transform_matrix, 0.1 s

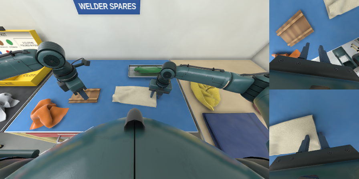R 420 -127 815, 2 10 -99, -16 -98 -11, 33. L 354 246 923, 1 -1 -100, -71 -70 0, 32. Base. Head 0 52. Camera 105 0 1278, 62 0 -78, 0 -100 0
right matrix: 0.986 -0.163 0.021 0.420 -0.164 -0.981 0.103 -0.127 0.003 -0.105 -0.994 0.815; gripper: 0.033
left matrix: 0.702 -0.712 0.007 0.354 -0.712 -0.702 -0.005 0.246 0.009 -0.002 -1.000 0.923; gripper: 0.032
base: 0.000 0.000 0.000
head: 0.000 0.899

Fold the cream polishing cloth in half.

right matrix: 0.986 -0.163 0.021 0.420 -0.164 -0.980 0.112 -0.127 0.002 -0.114 -0.993 0.813; gripper: 0.026
left matrix: 0.702 -0.712 0.007 0.354 -0.712 -0.702 -0.005 0.246 0.009 -0.001 -1.000 0.923
